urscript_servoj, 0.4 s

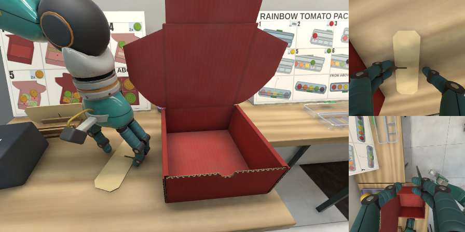R joints 92 63 -65 101 94 -90 -147, 496 -187 254, 9 5 -99, -90 -42 -10, 20, tips 0 -19 146, 12 18 147, -12 18 147. L joints 71 66 -84 124 -112 69 169, 341 208 20, 0 -2 -100, -4 100 -2, 64, tips 0 42 146, 12 -40 147, -12 -40 147. Torso joints 470. Base. Head 20 37. Camera 189 30 274, 75 27 -61, 34 -94 0
servoj([1.6104, 1.1068, -1.1309, 1.7623, 1.6350, -1.5757, -2.5579]) # right
rq_move(215) # right
set_thumb([0.000, -0.019, 0.146]) # right
set_index([0.012, 0.018, 0.147]) # right
set_middle([-0.012, 0.018, 0.147]) # right
servoj([1.2371, 1.1572, -1.4732, 2.1627, -1.9512, 1.2049, 2.9521]) # left
rq_move(125) # left
set_thumb([0.000, 0.042, 0.146]) # left
set_index([0.012, -0.040, 0.147]) # left
set_middle([-0.012, -0.040, 0.147]) # left
set_torso([0.470])
set_base([0.000, 0.000, 0.0000])
set_head([0.3495, 0.6505])

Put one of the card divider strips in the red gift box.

set_thumb([0.000, -0.020, 0.145]) # right
servoj([1.2374, 1.1523, -1.4843, 2.1556, -1.9600, 1.1944, 2.9543]) # left
set_base([0.000, 0.000, 0.0001])
set_head([0.3492, 0.6481])
